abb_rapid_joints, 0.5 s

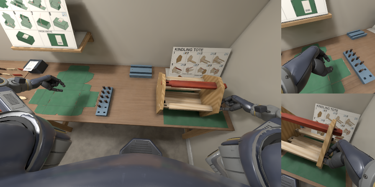R joints 87 26 -30 87 60 -100 -32, 359 -447 1049, 3 45 -89, 100 -2 2, 1, tips 16 35 124, 17 57 125, 6 45 63, -10 43 56, -22 42 51. L joints 76 45 -25 62 65 -97 -34, 415 514 1071, 0 -50 -87, -100 0 0, 9, tips 15 -30 125, 15 -63 126, 6 -44 75, -10 -40 66, -22 -39 60. Torso joints 760. Base. Head 4 60. Camera 99 5 1604, 50 3 -87, 6 -100 0
T_ROB_R: MoveAbsJ [87.2,26.4,-30.2,87.4,59.8,-99.6,-32.2], vmax, fine, tool0;
T_ROB_R: g_MoveTo 0.9;
T_ROB_R: Set_thumb [15.7,34.9,124.2];
T_ROB_R: Set_index [16.7,56.5,125.4];
T_ROB_R: Set_middle [6.2,45.2,62.6];
T_ROB_R: Set_ring [-9.8,43.1,56.0];
T_ROB_R: Set_little [-21.8,41.8,50.8];
T_ROB_L: MoveAbsJ [75.5,44.9,-25.0,62.1,64.5,-96.7,-34.0], vmax, fine, tool0;
T_ROB_L: g_MoveTo 8.5;
T_ROB_L: Set_thumb [15.0,-30.0,124.6];
T_ROB_L: Set_index [15.4,-63.3,125.7];
T_ROB_L: Set_middle [6.2,-43.6,74.8];
T_ROB_L: Set_ring [-9.8,-39.9,66.4];
T_ROB_L: Set_little [-21.5,-39.1,60.2];
Set_torso [759.8];
Set_base [0.0,0.0,0.0];
Set_head [3.5,60.1];

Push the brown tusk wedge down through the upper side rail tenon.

T_ROB_R: g_MoveTo 5.8;
T_ROB_R: Set_thumb [15.8,32.3,124.2];
T_ROB_R: Set_index [15.7,61.7,125.3];
T_ROB_R: Set_middle [6.3,44.2,68.8];
T_ROB_R: Set_ring [-9.8,42.4,60.2];
T_ROB_R: Set_little [-21.3,40.2,55.4];
T_ROB_L: Set_thumb [15.0,-30.1,124.6];
T_ROB_L: Set_index [15.2,-63.7,125.7];
T_ROB_L: Set_middle [6.1,-43.5,75.2];
T_ROB_L: Set_ring [-9.8,-39.9,66.5];
T_ROB_L: Set_little [-21.3,-39.2,60.2];
Set_base [-0.1,0.1,0.0];
Set_head [3.3,60.0];
